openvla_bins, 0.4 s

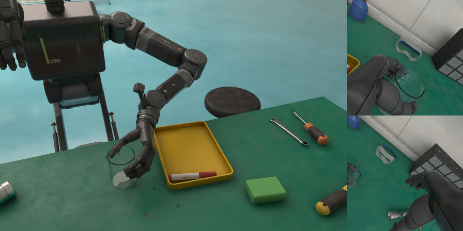R -329 -137 582, -2 82 58, 34 55 -77, 96, tips 15 -12 123, 21 106 124, 4 106 125, -13 107 122, -28 104 102. L -139 121 708, -71 62 -34, -67 -44 60, 62, tips 15 -9 124, 21 -85 125, 4 -86 125, -12 -87 122, -28 -82 109. Camera 588, 1 -82 -57

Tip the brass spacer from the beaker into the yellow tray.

128 128 128 128 128 128 255 128 128 128 128 128 128 128 128 128 128 128 128 128 128 128 149 103 122 149 141 108 125 128 128 128 128 128 128 128 128 128 128 128 128 128 128 128
